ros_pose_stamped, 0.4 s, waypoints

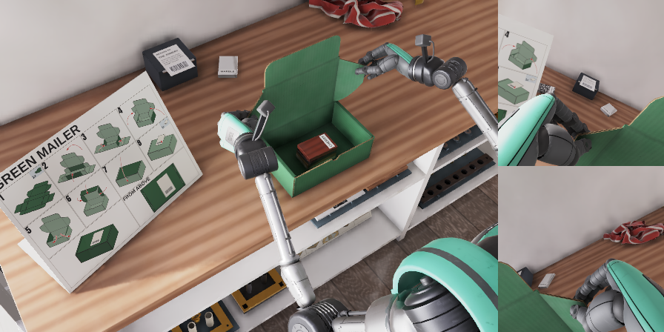R 642 -160 1039, 49 71 -50, 83 -56 2, 0, tips 16 37 123, 19 49 124, 6 49 125, -13 50 121, -28 49 109. L 645 160 1039, 46 -73 -51, -85 -53 0, 0, tips 15 -38 124, 21 -49 125, 5 -50 124, -13 -52 121, -28 -49 110. Base. Camera -79 602 1924, 53 -32 -78, -53 -85 -1
right_pose: {position: {x: 0.6420, y: -0.1603, z: 1.0389}, orientation: {x: -0.764, y: -0.408, z: -0.445, w: 0.227}}
right_gripper: {position: 0.0000}
right_thumb: {thumb_x: 0.0158, thumb_y: 0.0372, thumb_z: 0.1235}
right_index: {index_x: 0.0195, index_y: 0.0490, index_z: 0.1236}
right_middle: {middle_x: 0.0059, middle_y: 0.0492, middle_z: 0.1250}
right_ring: {ring_x: -0.0132, ring_y: 0.0499, ring_z: 0.1215}
right_little: {little_x: -0.0277, little_y: 0.0492, little_z: 0.1090}
left_pose: {position: {x: 0.6449, y: 0.1605, z: 1.0389}, orientation: {x: 0.760, y: -0.421, z: 0.434, w: 0.237}}
left_gripper: {position: 0.0000}
left_thumb: {thumb_x: 0.0154, thumb_y: -0.0378, thumb_z: 0.1238}
left_index: {index_x: 0.0214, index_y: -0.0489, index_z: 0.1252}
left_middle: {middle_x: 0.0047, middle_y: -0.0505, middle_z: 0.1239}
left_ring: {ring_x: -0.0127, ring_y: -0.0516, ring_z: 0.1209}
left_little: {little_x: -0.0279, little_y: -0.0492, little_z: 0.1096}
base: {forward: 0.0000, left: 0.0000, turn_left: 0.000}

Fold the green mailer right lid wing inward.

right_pose: {position: {x: 0.6090, y: -0.1418, z: 1.0318}, orientation: {x: -0.830, y: -0.255, z: -0.475, w: 0.143}}
right_thumb: {thumb_x: 0.0204, thumb_y: 0.0719, thumb_z: 0.1053}
right_index: {index_x: 0.0197, index_y: 0.0322, index_z: 0.1147}
right_middle: {middle_x: 0.0049, middle_y: 0.0362, middle_z: 0.1170}
right_ring: {ring_x: -0.0117, ring_y: 0.0444, ring_z: 0.1188}
right_little: {little_x: -0.0278, little_y: 0.0491, little_z: 0.1090}
left_pose: {position: {x: 0.6095, y: 0.1410, z: 1.0329}, orientation: {x: 0.831, y: -0.260, z: 0.471, w: 0.142}}
left_gripper: {position: 0.0005}
left_thumb: {thumb_x: 0.0204, thumb_y: -0.0745, thumb_z: 0.1038}
left_index: {index_x: 0.0178, index_y: -0.0254, index_z: 0.1126}
left_middle: {middle_x: 0.0048, middle_y: -0.0433, middle_z: 0.1197}
left_ring: {ring_x: -0.0115, ring_y: -0.0478, ring_z: 0.1192}
left_little: {little_x: -0.0279, little_y: -0.0491, little_z: 0.1096}
base: {forward: 0.0000, left: 0.0001, turn_left: 0.000}
